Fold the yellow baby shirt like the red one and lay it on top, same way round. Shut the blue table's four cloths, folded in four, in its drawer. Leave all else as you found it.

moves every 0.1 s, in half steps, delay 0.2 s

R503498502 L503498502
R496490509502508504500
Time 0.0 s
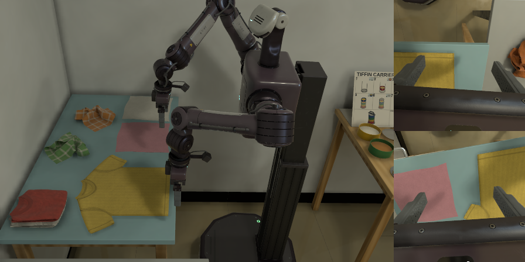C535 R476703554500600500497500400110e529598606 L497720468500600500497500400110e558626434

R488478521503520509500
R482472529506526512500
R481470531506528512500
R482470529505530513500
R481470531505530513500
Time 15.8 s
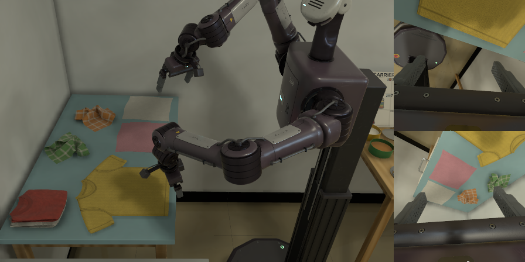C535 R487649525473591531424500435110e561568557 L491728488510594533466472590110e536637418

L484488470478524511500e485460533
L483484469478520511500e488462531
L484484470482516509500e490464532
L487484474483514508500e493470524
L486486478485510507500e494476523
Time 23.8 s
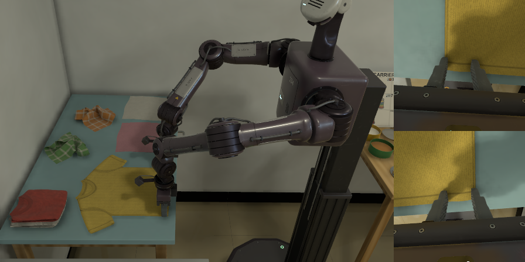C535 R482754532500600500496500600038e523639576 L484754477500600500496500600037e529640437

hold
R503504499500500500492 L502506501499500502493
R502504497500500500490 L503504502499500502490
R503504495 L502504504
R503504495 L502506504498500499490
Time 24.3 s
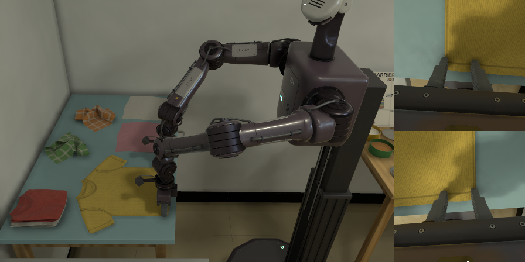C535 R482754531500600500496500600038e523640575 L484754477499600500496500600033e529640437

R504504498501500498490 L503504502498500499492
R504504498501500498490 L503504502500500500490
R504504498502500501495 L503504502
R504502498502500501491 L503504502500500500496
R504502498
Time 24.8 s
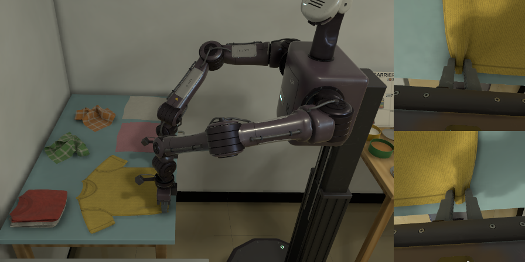C535 R482754530500600500496500600015e523640574 L483754479500600500496500600014e529640438

R503504499500500500497 L503504502498500499497
R504504498 L504504505
R504502498 L504504505
R503502495
L503504502
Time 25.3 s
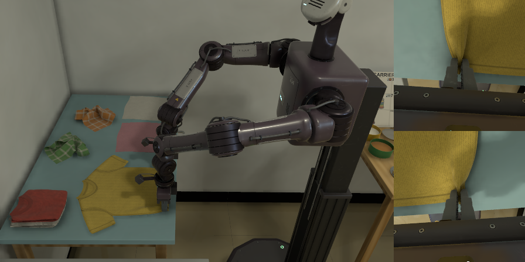C535 R482754529500600500496500600004e523640574 L483754480500600500496500600005e529640439

L503504502
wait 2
R503500499 L503502502
R503484499 L502484501
R500464500 L499466502
R497452501 L499454502499500502495e499472497
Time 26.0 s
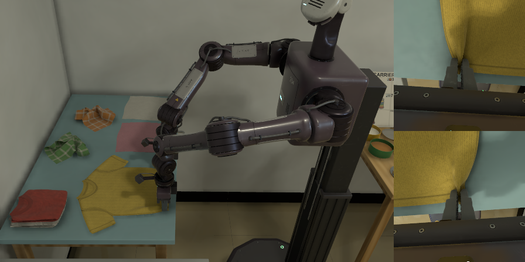C535 R482753528500600500496500600004e523639574 L483753480500600500497500600005e529639439

R500450500 L500452500e497468501
R502452501 L500452500
R499458502 L500456500
R500474500 L500472500
R500490500
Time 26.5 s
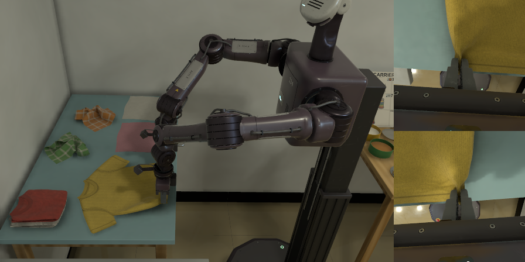C535 R480740528500600500496500600004e523632577 L482741480500600500497500600003e529631437

hold
hold
hold
hold
hold
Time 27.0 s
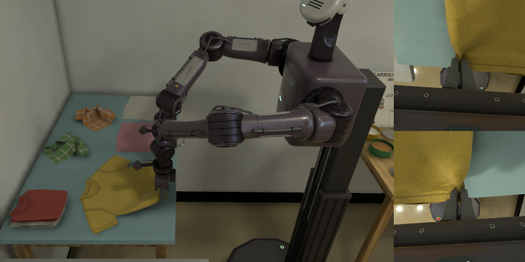C535 R480739528500600500496500600004e523631577 L482740480500600499497501600003e529630437

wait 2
R497472501 L497472501
R493444500 L493444500
R493434500 L491432499
R493436500 L491436499
R490434500 L490436500
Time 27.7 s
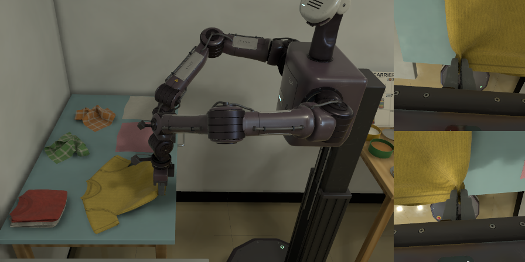C535 R478728528500600500496500600004e524626578 L480728480500600500497500600003e530625436

R490436500e504462488 L488436499
R490438500e503464485 L488436499
R490436500 L491436499
R491436499 L493436500
R493436500 L493436500
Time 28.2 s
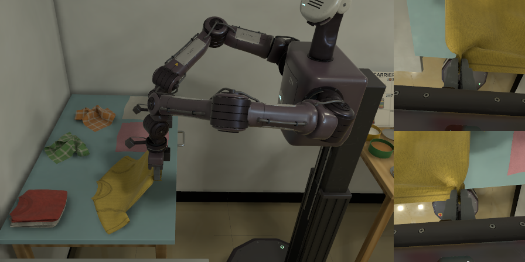C535 R475712528500600500496500600004e525616578 L477713480500600500496500600003e531616436

R498438499 L497436501
R506438502 L506438502
R511438502 L512440501e511466505
R510438500e514458487 L510438500e515454513
R512438501e516456484 L510438500e515458513
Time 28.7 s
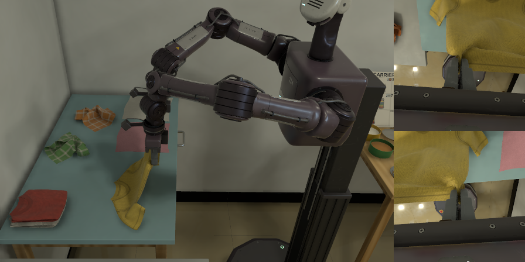C535 R474693528500600500496500600004e528607578 L476694480500600500497500600003e534607436

R512438501e516458484 L512438501e512466511
R509440501e517458483 L510440500e514462515
R509440501e517462483 L507440500e517460517
R512440501e521462480 L510440500e519464518
R513440502e522464481 L514440500e522462518
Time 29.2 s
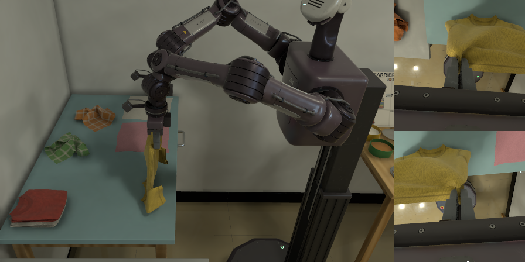C535 R476677528500600500496500600004e534594577 L478677480500600500496500600003e539594437

R526444501e521470495 L528444502e524464507
R542450502e525468505 L542450502e523470494
R548454504e530464509 L547454503e530466492
R548460504e528470512 L549458502e532466493
R552482502 L552480502e522482481
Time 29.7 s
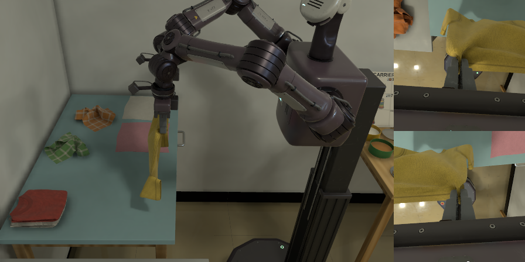C535 R485663529500600500496500600004e542583578 L487663481499600499496501600003e548584436

R554506503 L552506502e512498472
R552516502 L552518502e509504470
R549516502 L549516502e509506472
R533508501 L532508500e504504483
L514500500e499502497
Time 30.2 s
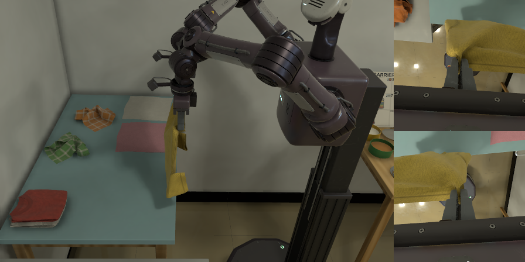C535 R498664529500600500496500600004e546582587 L499664481500600499497501600003e553581428

Le498502503
hold
L500500500
hold
hold
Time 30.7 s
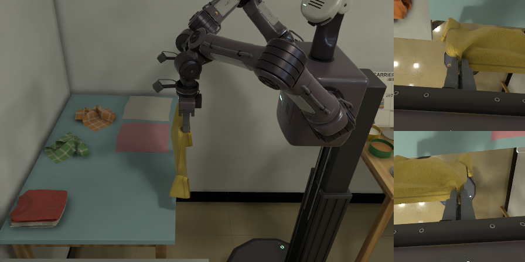C535 R499664529500600500496500600004e547582588 L500665481500600499496501600003e553582428

hold
hold
hold
hold
hold
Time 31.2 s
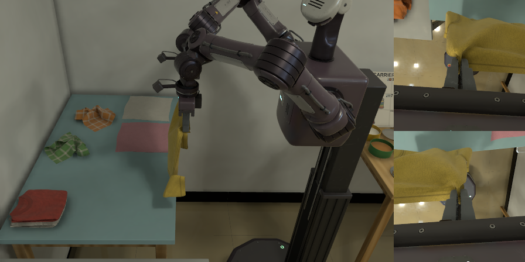C535 R499664529500600500496500600004e547582588 L501665481500600499497501600003e553582428

hold
hold
hold
hold
hold
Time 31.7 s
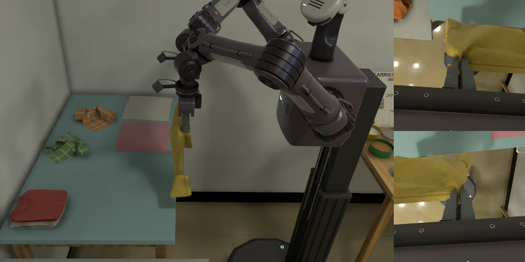C535 R499664529500600500496500600004e547582588 L501665481500600499497501600003e553582428

hold
hold
hold
hold
hold
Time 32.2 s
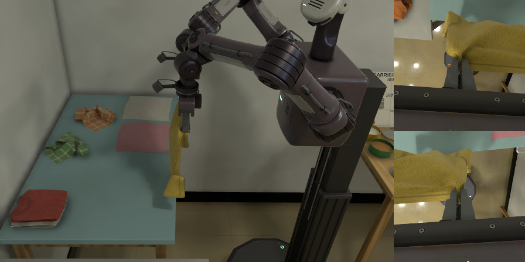C535 R499664529500600500496500600004e547582588 L501665481500600499497501600003e553582428

hold
hold
hold
hold
hold
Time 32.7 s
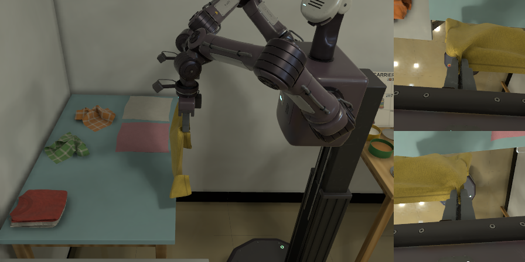C535 R499664529500600500496500600004e547582588 L501665481500600499497501600003e553582428

hold
hold
hold
hold
hold
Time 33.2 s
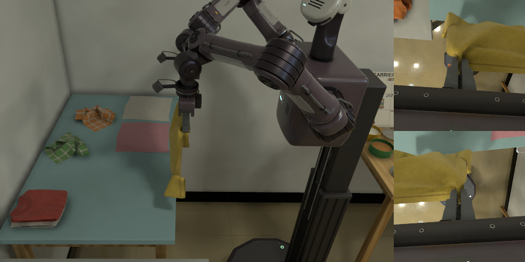C535 R499664529500600500496500600004e547582588 L501665481500600499497501600003e553582428

hold
hold
hold
hold
hold
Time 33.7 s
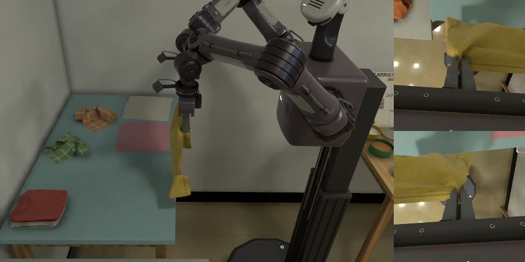C535 R499664529500600500496500600004e547582588 L501665481500600499497501600003e553582428

hold
hold
hold
hold
hold
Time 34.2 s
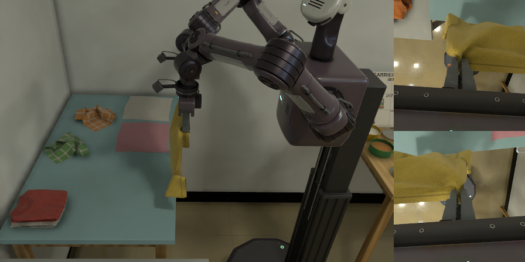C535 R499664529500600500496500600004e547582588 L501665481500600499497501600003e553582428

hold
hold
R503518499 L503518499
R503536499 L503536499
R502544501 L503544499
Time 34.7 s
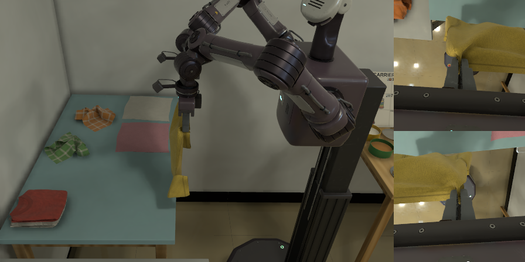C535 R499667529500600500496500600004e546582588 L501667481500600499497501600003e553582428

R502544501 L503542499
R504542501 L503542499
R502540501 L502540501
R490532500 L490532500
R476524500 L477524499
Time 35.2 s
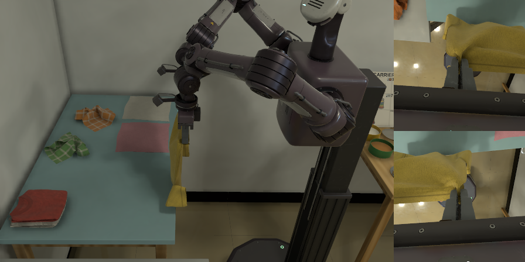C535 R498679529500600500496500600004e541588589 L500679481500600499496501600003e548588426

R470520501 L470520498
R471522500 L470522498
R471522500 L471520500e482510522
R471520500 L473520501e482510522
R472518498 L473520501e482514522
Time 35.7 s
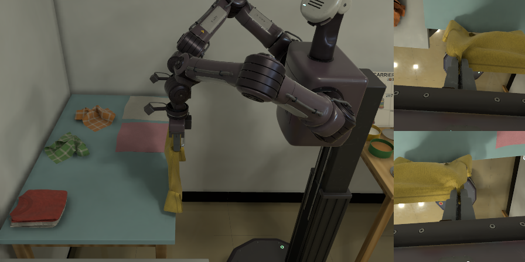C535 R490685529500600500496500600004e537592585 L492685481500600499496501600003e544591430

R471522500 L471522500
R471524500 L471524500
R472528498 L472528498
R472530498 L472530498e477534516
R474532499 L472530498e475542512
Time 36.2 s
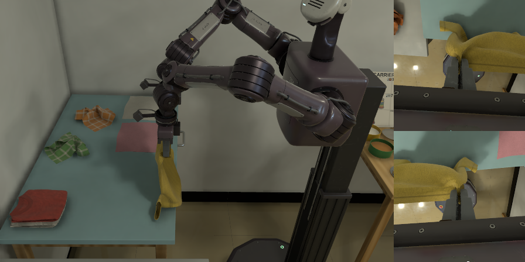C535 R481693528500600500496500600004e533596580 L483693481500600499496501600003e539596436

R474530499e479536478 L474530499
R473530501e479538478 L474532499
R473530501e481536475 L474532499
R474530499e482538473 L474530499
R474530499e482544473 L474530499e479544520
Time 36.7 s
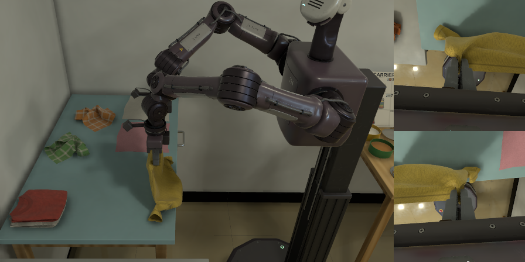C535 R473701528500600500496500600004e528604575 L475701480500600499496501600003e534604440

R474530499 L474530499
R474532499 L473530496
R474530499e487544467 L472530498
R474528499e488548465 L474530499e486548531
R474530499 L474530499e486552534
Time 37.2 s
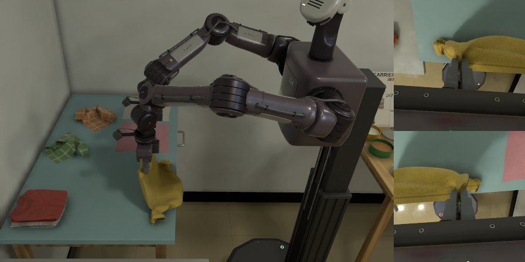C535 R465710528500600500496500600004e525614569 L467710480500600500497500600003e530614446

R474532499 L474530499e488552538
R474532499 L474530499e490554549
R474530499e499560446 L475532497500498500500
R477526501 L477528499
R490518500 L488516499
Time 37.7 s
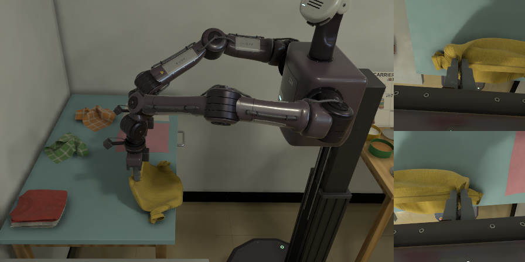C535 R456719527500600500496500600004e523626559 L458719480500600500496500600003e527627455

hold
L508496498
hold
hold
R505498503
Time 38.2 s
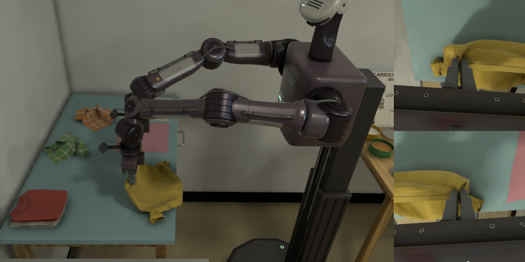C535 R454721527500600500496500600004e523630555 L456721480500600500496500600003e527630459

L508500498
L511500498
hold
L509498497
hold
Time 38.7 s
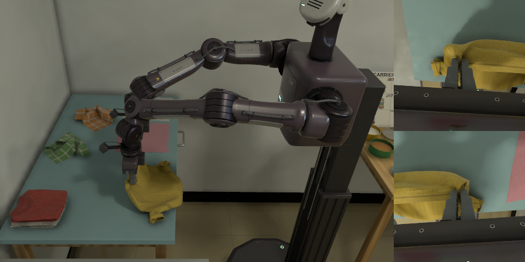C535 R454721527500600500496500600004e523630555 L456722480500600500496500600003e527630458

hold
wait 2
R511500502 L510498500
R513500502 L513498499 B502500500
R515498503 L514498497 B504500500
R515498503 L516500499 B505500500
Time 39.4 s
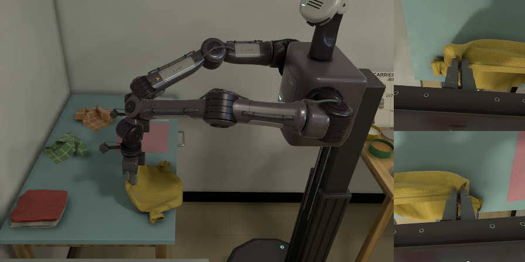C535 R454722527500600500496500600004e523629556 L457722480500600500496500600003e527629457

R515500503 L517502500 B506500500
R519500504 L520500499 B507500500
R522498503 L523498499 B508500500
R523498501 L524496500 B509500500
R525498503 L524498500 B510500500
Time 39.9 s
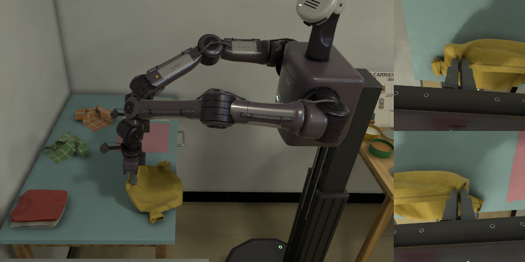C535 R454722527500600500496500600004e519627561 L457722480500600500496500600003e523627452

R528498502 L527500499 B511500500
R528498502 L529500500 B512500500
R529498503 L529498500 B513500500
R530498502 L530498502 B514500500
R532498503 L533498501 B514500500
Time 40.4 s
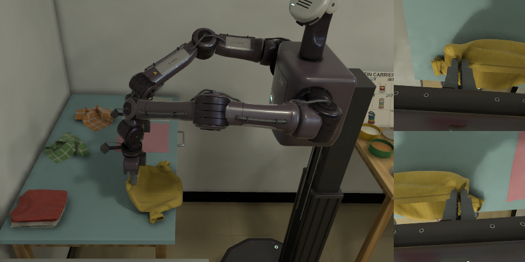C535 R455721527500600500496500600004e513624569 L457722480500600500496500600003e518624444

R534500504 L533498501 B514500500
R535498502 L534498499 B515500500
R536498501 L536498501 B516500500
R535498502 L533498501 B517500500
R533500501 L533500501 B517500500
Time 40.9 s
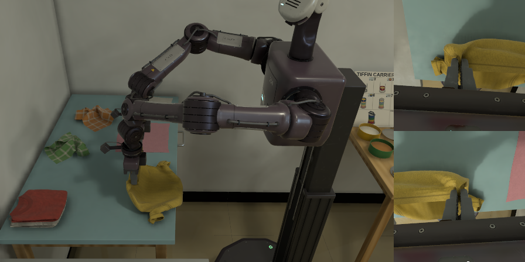C535 R455721528500600500496500600004e505622576 L457722479500600500496500600003e511622436

R533498501 L535500502 B516500500
R537498503 L538498502 B516500500
R538498502 L538496502 B516500500
R538498502 L536498501 B517500500
R535498502 L533500501 B516500500
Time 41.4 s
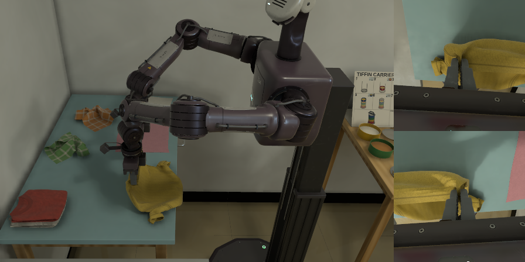C535 R455721528500600500496500600004e497621581 L457722479500600500496500600003e504621430

R532500503 L533500501 B516500499
R532500503 L533498501 B516500499
R532498503 L532498503 B515500500
R532498500 L530498502 B514500500
R530498502 L532498500 B513500500
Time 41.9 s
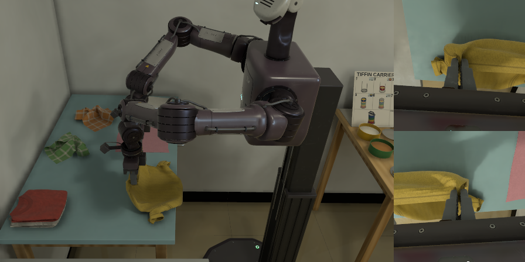C535 R454721528500600500496500600004e490621586 L457722480500600500496500600003e496621425

R528498502 L529498500 B513500500
R526498501 L526500501 B512500500
R524500500 L523500501 B511500500
R523500501 L522498500 B510500500
R522498503 L522498500 B510500500
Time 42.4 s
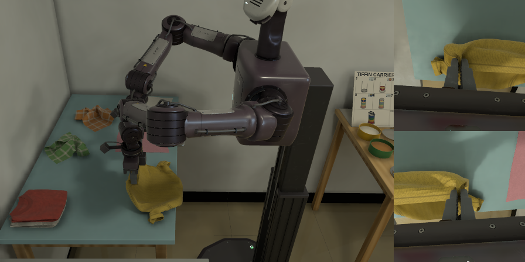C535 R455721528500600500496500600004e484621589 L457722480500600500496500600003e491621422

R519498501 L519498501 B509500500
R514498500 L516498501 B507500500
R513500502 L514498500 B505500500
R513498502 L513498499 B504500500
R512498501 L510498500 B504500500
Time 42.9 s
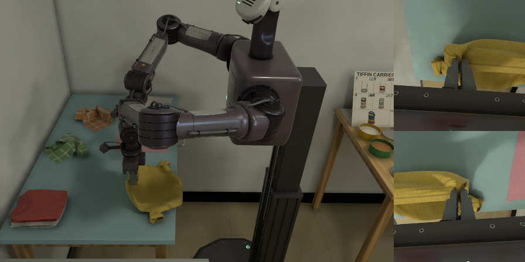C535 R454721528500600500496500600004e480621590 L457722480500600500496500600003e487621420

L507498500
R503500499
hold
R504498501
hold
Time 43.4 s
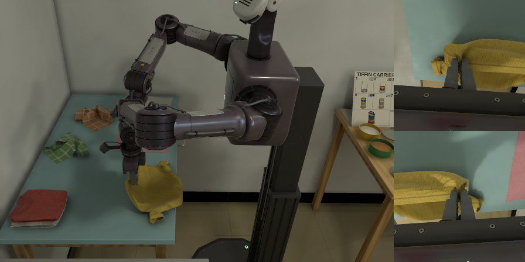C535 R454721528500600500496500600004e479621590 L456722479500600500496500600003e486621420

hold
L502500501
hold
hold
R486510500 L486510500
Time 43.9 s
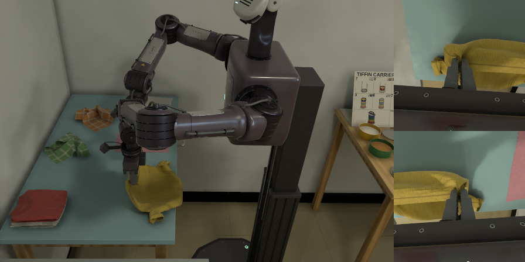C535 R454721528500600500496500600004e479621591 L457722480500600500496500600003e486621420

R470522498 L470522498
R462528498 L461526497
R460526499 L460526499
R462524498 L462526498
R465524498 L465524498
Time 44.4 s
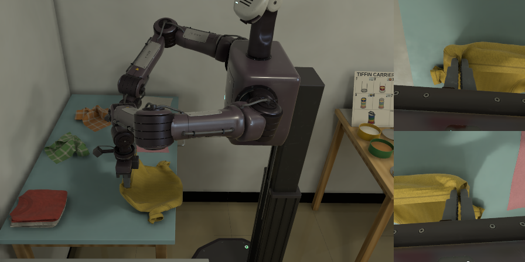C535 R446727527500600500496500600004e477625586 L448727479501600500496500600003e484624424

R464524499 L464522499
R464526499 L464524499
R462526498 L462526498
R462526498 L462526498
R463524497 L462524498
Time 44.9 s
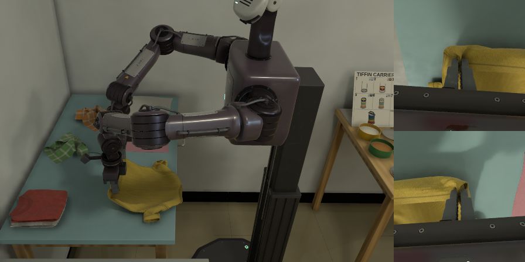C535 R435735527500600500496500600004e475630579 L437735479500600500496500600003e481629431

R465524498 L462524498
R464520499 L465520498
R464518499 L465518498
R462518498 L462516498
R465518498 L462518498
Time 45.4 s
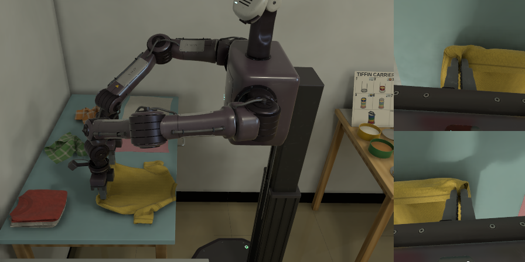C535 R423742526500600500496500600004e474635570 L425742479500600500496500600003e479635439

R464518499 L463518497
R464518499 L465518498
R464518499 L465518498
R468516500 L470516498
R484506499 L483506500e513546565
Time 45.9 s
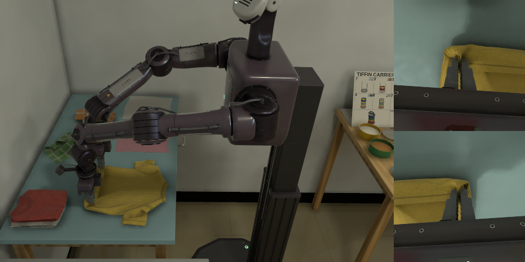C535 R413747526500600500496500600004e475644556 L415747478501600500496500600003e479644454

R498498499
R506496502
hold
hold
hold
